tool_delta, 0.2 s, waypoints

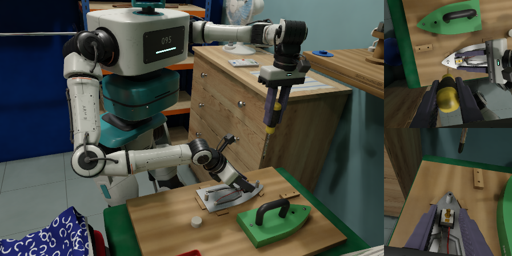R 232 635 773, 69 66 30, 40 1 -92, 41. L 275 392 789, 0 100 0, -92 0 -38, 29. Base. Camera 1395, 3 49 87, 100 -7 0

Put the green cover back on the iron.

R509501486 L500500500500500500471 B500500500
